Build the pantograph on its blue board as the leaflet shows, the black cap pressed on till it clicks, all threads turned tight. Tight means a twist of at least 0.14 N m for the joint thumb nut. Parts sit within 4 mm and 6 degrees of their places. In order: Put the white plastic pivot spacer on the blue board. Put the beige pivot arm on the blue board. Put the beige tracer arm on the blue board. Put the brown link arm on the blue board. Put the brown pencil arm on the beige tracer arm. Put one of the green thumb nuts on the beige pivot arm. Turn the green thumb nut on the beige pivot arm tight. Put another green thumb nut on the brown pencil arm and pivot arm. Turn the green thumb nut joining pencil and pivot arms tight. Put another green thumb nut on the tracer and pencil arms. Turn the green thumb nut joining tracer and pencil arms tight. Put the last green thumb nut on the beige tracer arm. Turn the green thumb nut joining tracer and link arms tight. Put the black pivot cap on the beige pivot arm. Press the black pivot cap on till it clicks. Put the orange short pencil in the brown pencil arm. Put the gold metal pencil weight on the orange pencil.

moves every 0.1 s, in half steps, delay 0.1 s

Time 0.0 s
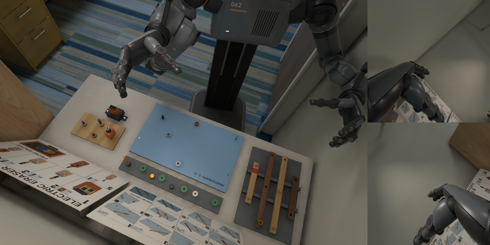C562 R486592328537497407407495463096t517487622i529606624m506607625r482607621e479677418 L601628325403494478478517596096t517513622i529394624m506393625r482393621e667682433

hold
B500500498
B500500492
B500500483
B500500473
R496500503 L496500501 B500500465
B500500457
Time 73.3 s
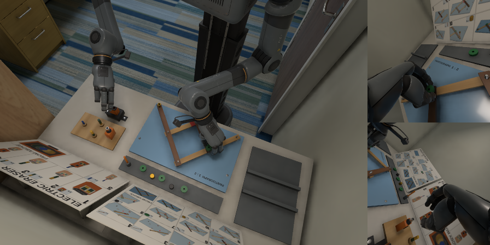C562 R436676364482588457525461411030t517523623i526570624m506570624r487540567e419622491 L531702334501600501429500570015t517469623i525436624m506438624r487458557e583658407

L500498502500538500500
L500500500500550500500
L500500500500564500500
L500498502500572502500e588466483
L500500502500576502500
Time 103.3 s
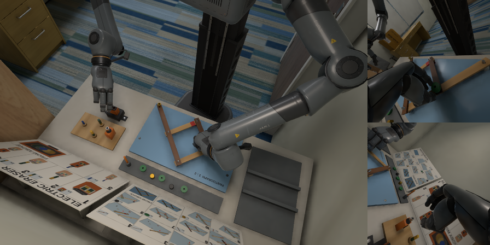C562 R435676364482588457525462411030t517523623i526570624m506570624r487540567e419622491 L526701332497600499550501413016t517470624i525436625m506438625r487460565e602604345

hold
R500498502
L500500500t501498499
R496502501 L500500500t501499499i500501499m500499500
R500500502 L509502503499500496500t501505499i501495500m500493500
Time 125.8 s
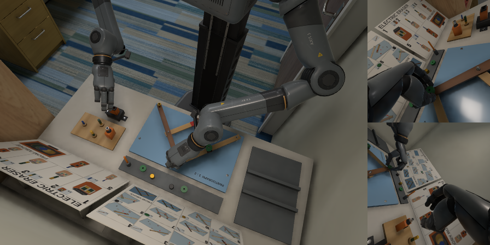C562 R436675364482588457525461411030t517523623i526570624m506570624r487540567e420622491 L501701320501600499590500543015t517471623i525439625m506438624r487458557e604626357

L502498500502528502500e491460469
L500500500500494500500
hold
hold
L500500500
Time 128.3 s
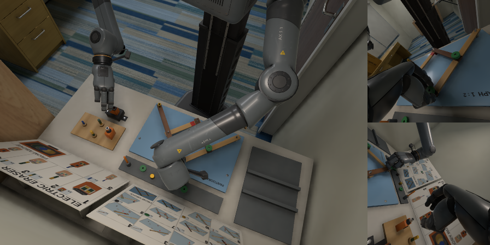C562 R436675364482588457525461411030t517523623i526570624m506570624r487540567e419622491 L501701321499600501498501400016t517472623i525439625m506438624r487458558e563614341

L498500500500554498500t501486496i499508497m500506498
Lt501485496i499509497m500507498r500500499
Lt501485496
hold
L500502500
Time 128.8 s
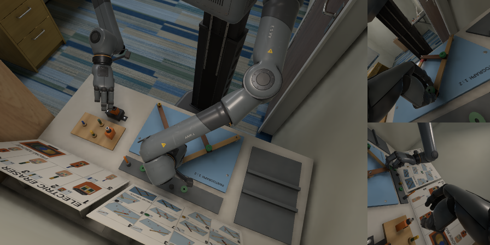C562 R436675364482588457525461411030t517523623i526570624m506570624r487540567e419622491 L501701321500600501468501405016t517471623i525439625m506438625r486457557e554615343

Lt500491498i500506498m500505498
L500502500500498500500t500498500i500501500m500501500
L500500500500494500500t500501500i500499500m500499500
L500500500500490500500t500501500i500498500m500498500
L500498500500480500500t500502500i500498500m500498500
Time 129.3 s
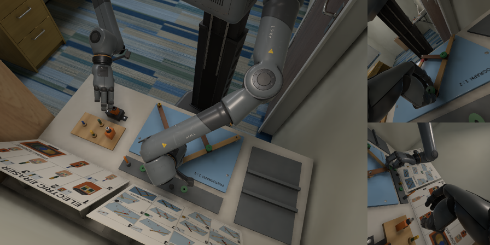C562 R436675364482588457525461411030t517523623i526570624m506570624r487540567e419622491 L501701321500600501471501404019t517473624i525438625m506437625r486457557e554615343

L500494500500460500500t500502500i500498500m500497500e533492490
L502492500500436500500t500505500i501493500m500494500r500501502
L502494502500412500500t500503500i501493500r500501505
L502496502500396500500t500501500i500496500r500501505e603494497
L502498500500390500500r500501506
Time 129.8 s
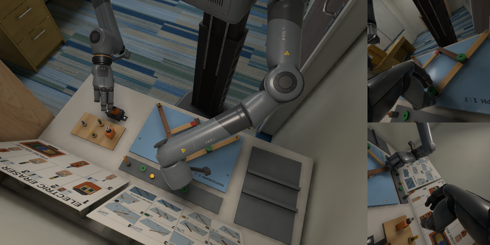C562 R435676364482588457525461411030t517523623i526570624m506570624r487540567e419622491 L501700321500600500527500404030t516477624i526430625m506431625r487458560e566614341

L502498500500390502500r500501505
L500500502498394502500r500501504e599474511
L500500502498400500500
L500500500500414502500
L500500502500428502500
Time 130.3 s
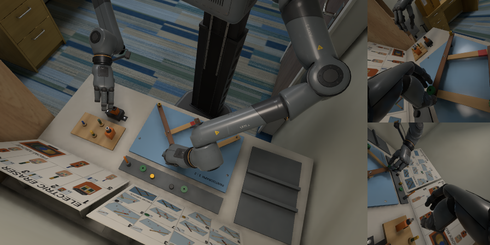C562 R436675364482588457525461411030t517523623i526570624m506570624r487540567e419622491 L501700320502600500595498467030t517476624i526430625m506430625r487460566e591609342

L499500504498436502500e543516523
L497500505498436502500
L498500502498432502500
L498498502498430502500
L498500500498422500500
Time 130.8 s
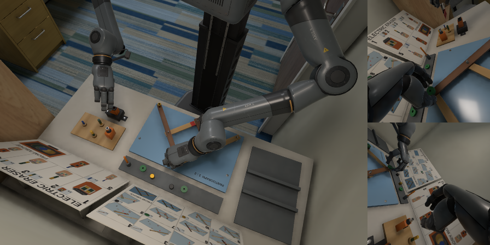C562 R436675364482588457525461411030t517523623i526570624m506570624r487540567e419622491 L501700321501600501596499529030t517476624i526430625m506430625r487460566e602615349

L498500498498406498500
L500500498498392498500
L502500498496386501500
L502502498496386499500
L502506498498386498500e405566547
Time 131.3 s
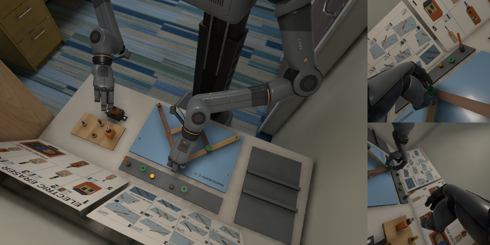C562 R436675364482588457525461411030t517523623i526570624m506570624r487540567e419622491 L501700320500600501534499594030t517476624i526430625m506430625r487460566e599639367

L500508498498386498500
L500508498497388496500
L500506502499406496500
L499502504499448496500e441506508
hold
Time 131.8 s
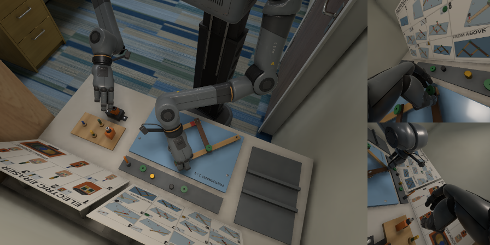C562 R435676364482588457525461411030t517523623i526570624m506570624r487540567e419622491 L501702320500600501444499583030t517476624i526430625m506430625r487460566e572652378

L502500500500498498500
hold
Lt500495500i499506500m500505500
L500500500m500506500
L502500500500502500500t500495500i499507500m500506500
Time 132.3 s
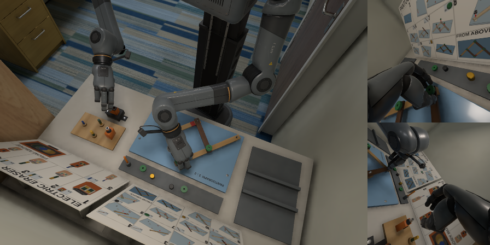C562 R436675364482588457525461411030t517523623i526570624m506570624r487540567e419622491 L502702321501600501442500581024t517474624i525433625m506433625r487460566e569652378

L504500499500504500500t500495500m500504500
L502502500500504500500t501495499i500504499m500503499
L502502502500506500500t501490497i500506498m500504498r500500497
L500500502500512500500t501489497
L500500500500524500500t501489497r500500497
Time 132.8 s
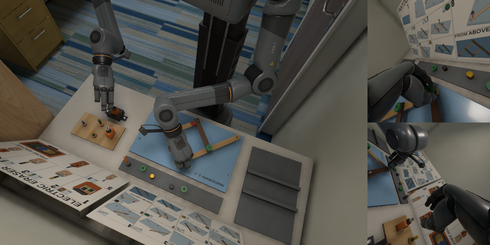C562 R436675364482588457525461411030t517523623i526570624m506570624r487540567e419622491 L502702321501600501446500584017t517470623i525437625m506438624r487460565e571652378

L502500500500540500500i500506498m500503498r500500497
L502500500500560500500r500500497
L500500500500574500500t501488496i499508497m500504498r500500497e579476476
L500500500500580502500t501485495i499509497m500506498r500500497
L500500500500580502500t501481493i499511496m500508497
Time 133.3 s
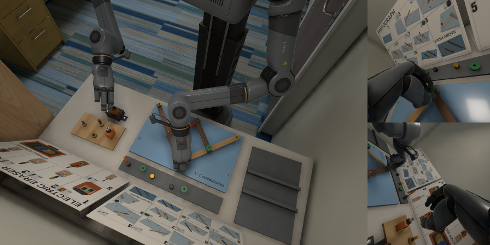C562 R436675364482588457525461411030t517523623i526570624m506570624r487540567e419622491 L502702320501600500493500600016t517470623i525437625m506438624r487460560e584649374

L500498502500580502500t501480493i499512496r500499498
L500498502502580502500t502479493i499513496m500509496e563446463
L500498500502580502500r500499499
L500498500500580502500
L500498500500580502500t502480493i499512496m500509497r500499499
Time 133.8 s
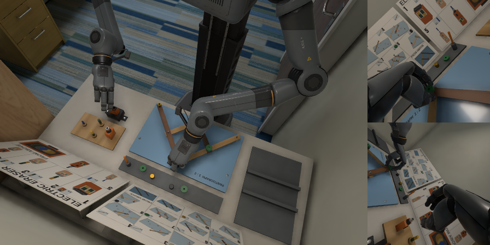C562 R436675364482588457525461411030t517523623i526570624m506570624r487540567e419622491 L502702320501600500563500578015t516469623i525437625m506438624r487459558e601637366

L500500500502582500500t502481494m500508497
L500500500502582500500
L500500500502570502500t502482494i499511496r500499499
L502500498502546502500t502483495i499510497m500507498e478434453
L502498498502526500500
